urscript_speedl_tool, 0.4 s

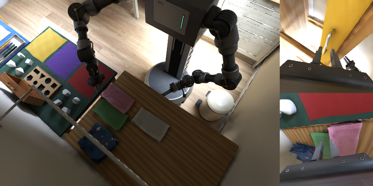R -366 1048 456, -4 92 -39, 57 34 75, 22. L 88 1224 471, -86 36 -36, -25 -91 -33, 27. Base. Camera 1949, -7 93 37, 100 8 0

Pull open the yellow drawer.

speedl(in_tool([0.000, 0.000, 0.000, 0.00, 0.00, 0.00]), a=5) # right
rq_move(204) # right
speedl(in_tool([-0.002, 0.001, 0.035, 0.00, 0.00, 0.00]), a=5) # left
rq_move(192) # left
set_base([0.000, 0.000, 0.000])
